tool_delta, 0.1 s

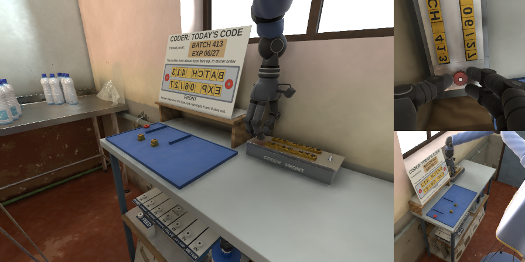R 214 246 612, 0 100 1, -83 0 -56, 19, tips 0 -21 176, 15 20 177, -15 20 177. Base. Camera 320, -1 36 93, 100 2 0

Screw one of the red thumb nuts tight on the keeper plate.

R499500500501500453501t500500500i500501500m500499500
